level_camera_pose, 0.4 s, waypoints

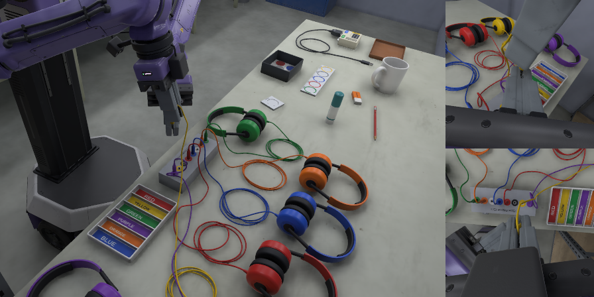R -57 403 552, 25 97 -6, -25 0 -97, 7. L -60 444 559, 15 28 -95, -99 0 -16, 2. Camera 1327, 6 66 75, 100 -9 0
R486601388525597494475500403007 L485611390515528405401500484002

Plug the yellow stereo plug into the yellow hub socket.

R486601388525597494475500403000 L485611390515528405401500484016
